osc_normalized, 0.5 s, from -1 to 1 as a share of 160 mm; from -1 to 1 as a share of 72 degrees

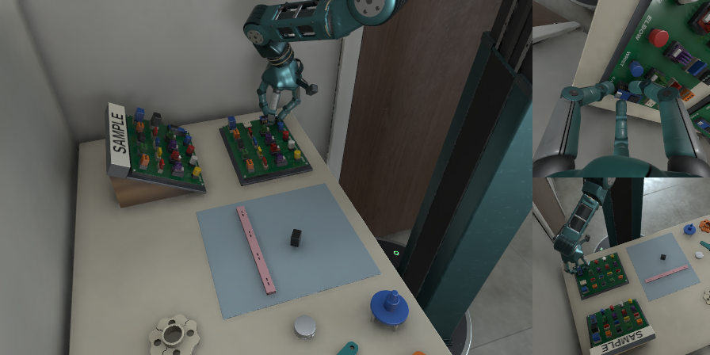R 347 -188 798, 17 1 -99, 92 35 16, 27, tips 0 -21 152, 19 11 152, -19 11 152. Base. Camera 309 686 1370, 5 -74 -67, -100 -6 0

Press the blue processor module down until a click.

[0.017, 0.005, 0.142, 0.000, 0.015, 0.000, 0.80, 0.000, 0.047, 0.000, -0.036, -0.021, 0.000, 0.032, -0.025, 0.000, 0.000, 0.000, 0.000]
